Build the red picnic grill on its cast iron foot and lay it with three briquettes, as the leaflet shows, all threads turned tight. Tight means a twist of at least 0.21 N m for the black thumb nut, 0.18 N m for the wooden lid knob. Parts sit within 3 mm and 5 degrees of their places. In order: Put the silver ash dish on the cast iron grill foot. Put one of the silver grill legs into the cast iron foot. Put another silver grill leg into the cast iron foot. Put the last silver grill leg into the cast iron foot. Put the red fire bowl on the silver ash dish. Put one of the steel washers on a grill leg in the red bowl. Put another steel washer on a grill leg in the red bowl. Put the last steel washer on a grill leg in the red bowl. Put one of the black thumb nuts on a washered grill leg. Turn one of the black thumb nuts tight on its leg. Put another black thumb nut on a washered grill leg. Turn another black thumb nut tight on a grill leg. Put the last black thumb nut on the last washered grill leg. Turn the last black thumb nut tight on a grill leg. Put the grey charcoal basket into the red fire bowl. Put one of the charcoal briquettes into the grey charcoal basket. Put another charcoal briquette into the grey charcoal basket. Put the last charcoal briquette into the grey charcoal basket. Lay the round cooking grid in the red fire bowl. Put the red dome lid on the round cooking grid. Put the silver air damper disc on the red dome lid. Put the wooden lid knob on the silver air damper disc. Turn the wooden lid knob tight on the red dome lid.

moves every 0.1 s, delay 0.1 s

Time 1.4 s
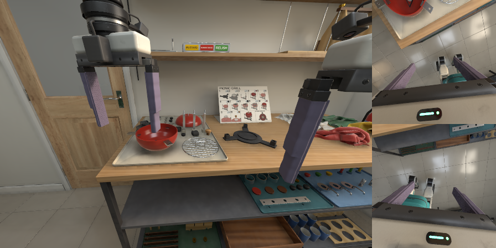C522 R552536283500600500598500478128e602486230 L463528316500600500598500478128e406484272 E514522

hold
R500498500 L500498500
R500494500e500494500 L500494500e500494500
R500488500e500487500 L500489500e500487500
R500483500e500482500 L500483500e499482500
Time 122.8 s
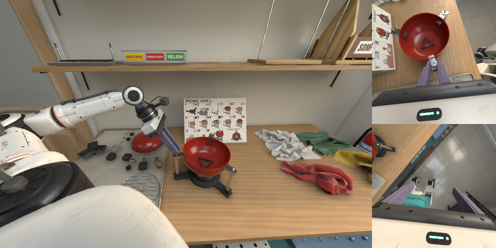C530 R574533241500600500565500424128e583483168 L487588349550587499498500400020e389543312 E550530

L498504500
L498505500
L500505500
L500506500
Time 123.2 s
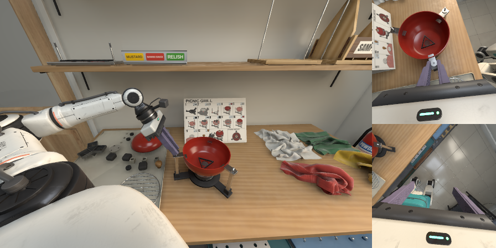C530 R574533241500600500565500424128e583483168 L486590350550587500498501400020e389543311 E550530

L500506500
L499506500
L500500500500500500500
hold
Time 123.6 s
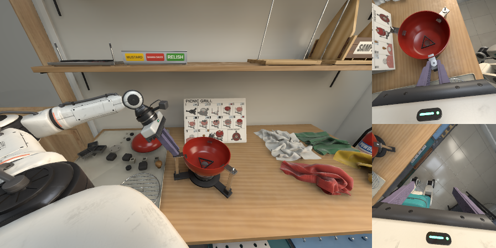C530 R574533241500600500565500424128e583483168 L486591350551586500498501400020e388543311 E550530

hold
L500500500
hold
hold
hold
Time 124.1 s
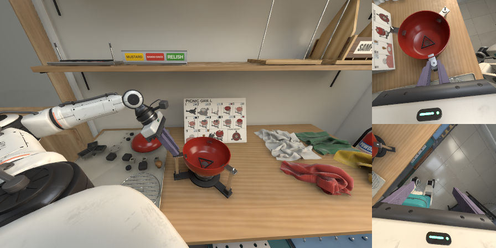C530 R574533241500600500565500424128e583483168 L486591350551586500498501400020e388543311 E550530

L499499500
L499498500
L500497500499500501500
hold
L501501500
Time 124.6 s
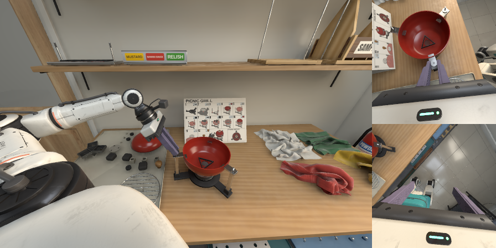C530 R574533241500600500565500424128e583483168 L486590350550587499498500400020e389543312 E550530

L500504500
L500506499
L500506500
L499508500
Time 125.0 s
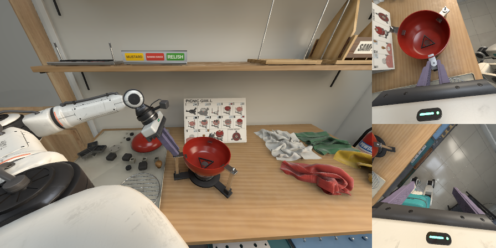C530 R574533241500600500565500424128e583483168 L486591350550586500498500400020e389542312 E550530

L500500500500500500500
L500499500499500501500
hold
hold
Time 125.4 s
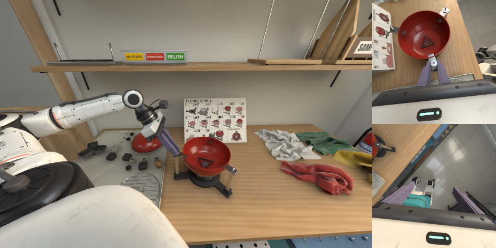C530 R574533241500600500565500424128e583483168 L486591350550587499498500400020e389542312 E550530

hold
hold
L499500500
L499499500
L500498500
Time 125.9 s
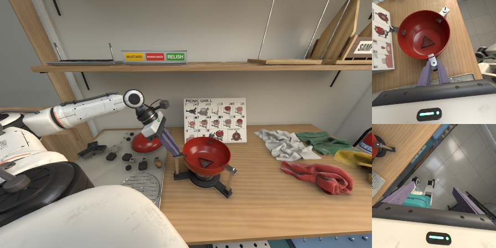C530 R574533241500600500565500424128e583483168 L486591350550587499498500400020e389542312 E550530

L499497500
L498498500
L498501500
L499504500
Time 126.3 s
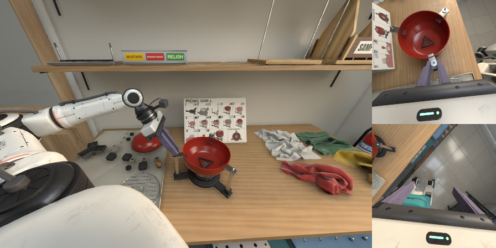C530 R574533241500600500565500424128e583483168 L486590350550587499498500400020e388542311 E550530

L500506500
L500506500
L500506500
L500506500
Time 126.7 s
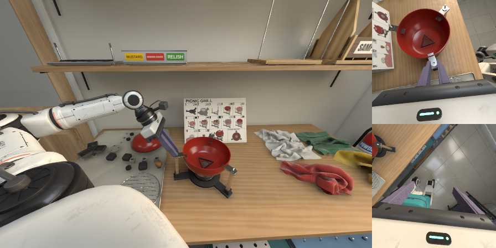C530 R574533241500600500565500424128e583483168 L486592350550587499498500400020e388542311 E550530

L500505500
L500503500
L500503499500500501500
hold
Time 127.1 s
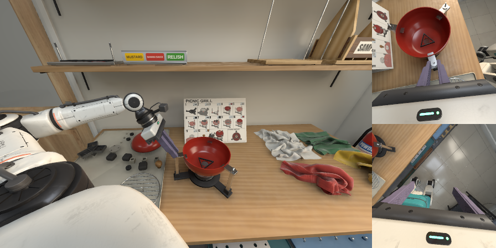C530 R574533241500600500565500424128e583483168 L486594350550587499498500400020e388542311 E550530

L500500501500500500500
L500500500
hold
hold
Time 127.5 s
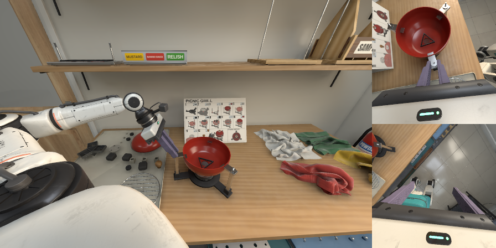C530 R574533241500600500565500424128e583483168 L486594350550587499498500400020e388542311 E550530

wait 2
L500501500500500500510
L500501500500501501500
hold
L500501500500500500500
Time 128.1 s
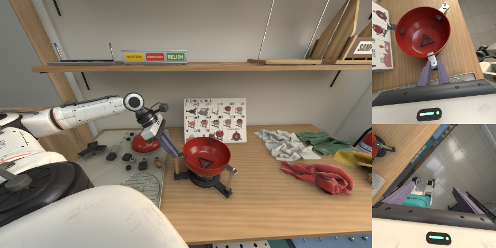C530 R574533241500600500565500424128e583483168 L486594350549587499498500400020e388542311 E550530

hold
hold
L500499500
L500490500500498500500
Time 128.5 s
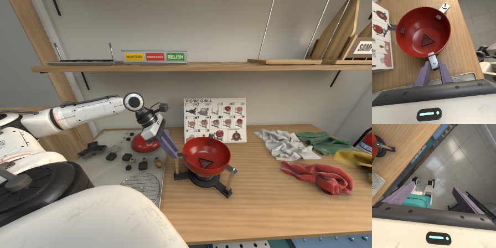C530 R574533241500600500565500424128e583483168 L485593350550587499498500400030e388542311 E550530

L497482503500494501510
L482488511500486502500
L466500520500478502500
L457508525500475501500
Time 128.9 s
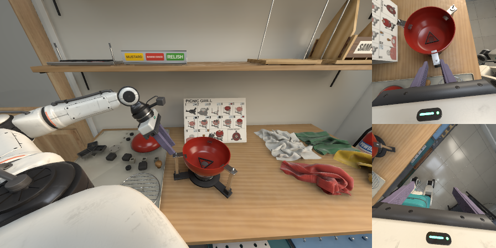C530 R574533241500600500565500424128e583483168 L475590356546588512524500403040e385541305 E550530

L454512526499476502500e486500472
L454513526499476502500e490501476
L454513527499475502500e493499481
L454514527499475502500e495497485
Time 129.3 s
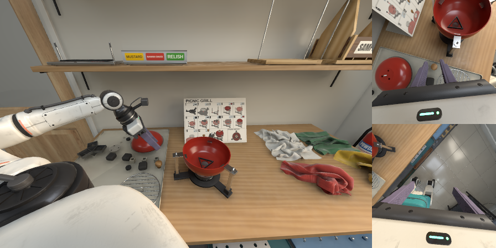C530 R574533241500600500565500424128e583483168 L457595366538589524554499416040e381541294 E550530

L455513528499475502500e497494490
L457514530498475502500e500494499
L458514532498475502500e501497504
L460513534499475502500e504498511
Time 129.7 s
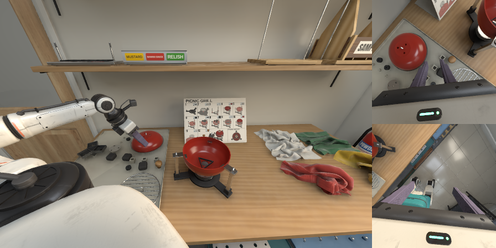C530 R574533241500600500565500424128e583483168 L437601379525591534582499443040e380539293 E550530

L461513535499475502500e505496514
L463513536498475502500e507497519
L465513538498475501500e510501525
L466513540499475501500
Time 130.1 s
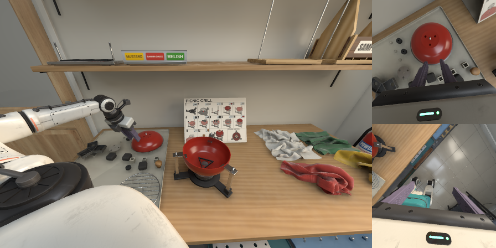C530 R574533241500600500565500424128e583483168 L420607395509592537598499478040e383539301 E550530

L467513540499476501500
L469513540498476501500
L469513539498475500500
L471515536499476500500
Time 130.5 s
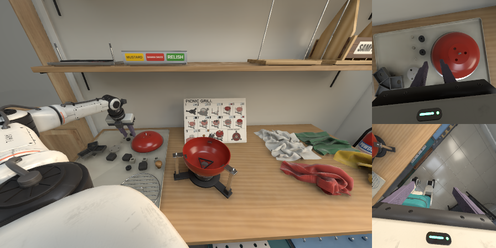C530 R574533241500600500565500424128e583483168 L405613412495594535599499516040e392540316 E550530

L473517532499478500500
L481516523499483500500
L489514513500489501500
L495508506501495501500
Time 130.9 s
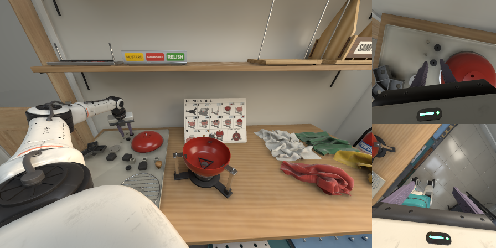C530 R574533241500600500565500424128e583483168 L395620422486594530591500542040e403542328 E550530

hold
L500500500500500500500
hold
hold
hold
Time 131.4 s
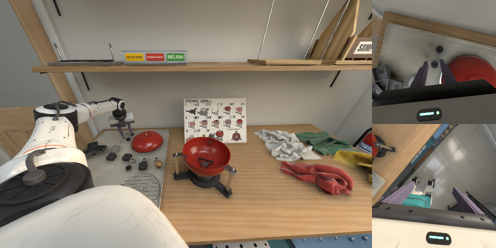C530 R574533241500600500565500424128e583483168 L395621423485594530590500543040e403542329 E550530

hold
L500509500
L500518500
L500520500
L500517500
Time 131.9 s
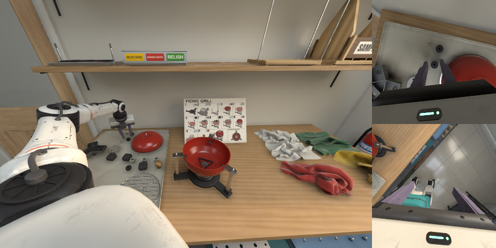C530 R574533241500600500565500424128e584483168 L395626423485594530590500543040e405543330 E550530

L500510500
hold
hold
L500500500500500500474
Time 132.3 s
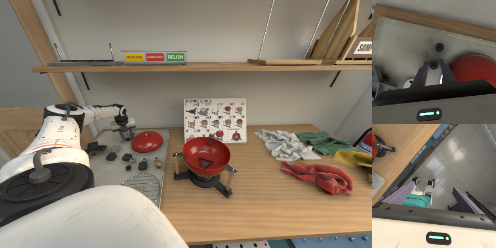C530 R574533241500600500565500424128e583483168 L395629423485594530590500543040e406543331 E550530

hold
hold
hold
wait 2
L500498500
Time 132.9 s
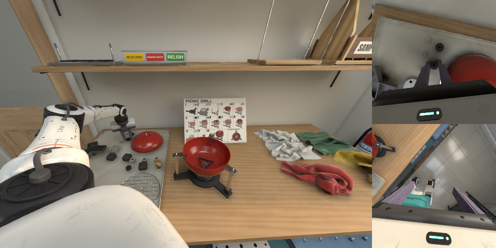C530 R574533241500600500565500424128e583483168 L395629423485594530590500543026e406543331 E550530

L500489500500499500500
L501477500
L507465498500498500500
L515458496500496500500
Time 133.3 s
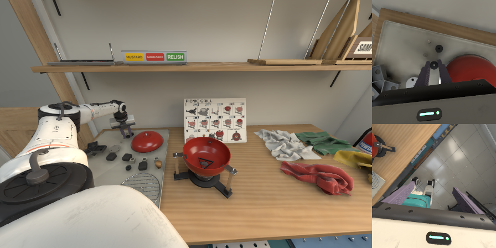C530 R574533241500600500565500424128e584483168 L397620423485594530589500545026e403542328 E550530

L528463493500495500500
L540474489500495500500
L548483488500496500500
L550489487500497500500
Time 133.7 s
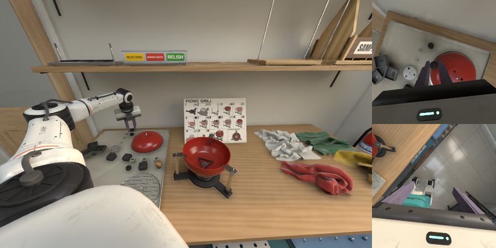C530 R574533241500600500565500424128e583483168 L413607419482594530586500551026e402541327 E550530

L551492487499497500500
L552492487499496499500
L552492487500496499500
L551492487500496500500
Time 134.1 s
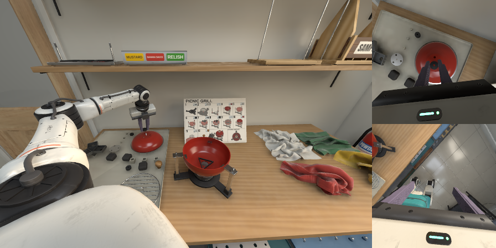C530 R574533241500600500565500424128e583483168 L439603412481594529583500556026e407541331 E550530

L551492487499496500500
L551492487499497500500
Re499500500 L551492487500497500500e526498515
L551491487500496499500
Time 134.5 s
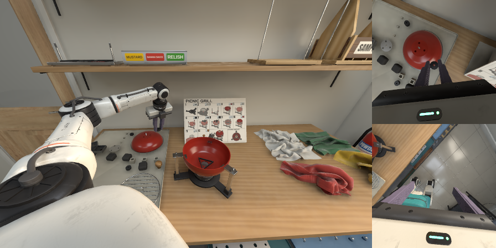C530 R574533241500600500565500424128e583483168 L459599407479594527580500560026e417542338 E550530

L551490487500496499500
L551492486499497500500
L551492487500497500500
L551492487500496500500
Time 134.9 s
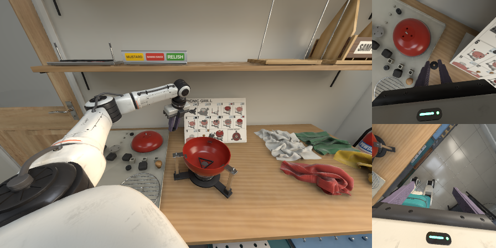C530 R574533241500600500565500424128e583483168 L482595402478594526576500565026e433541345 E550530

L550492487500496500500
L551491487500497500500
L551491487500497499500e546492503
L551491487501496499500
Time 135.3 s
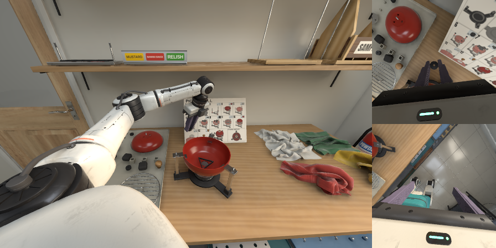C530 R574533241500600500565500424128e583483168 L505591396476594524572500569026e454539348 E550530

L548492488501496500500
L545492489500497500500
L535494491
L523496494501499499500
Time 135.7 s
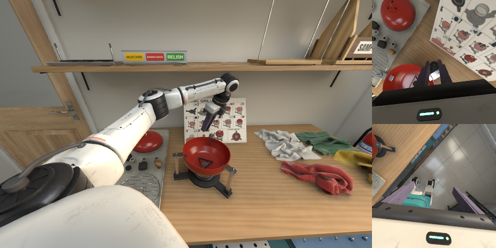C530 R574533241500600500565500424128e583483168 L524588391475594523569500573026e473537345 E550530

L511498497
hold
hold
hold
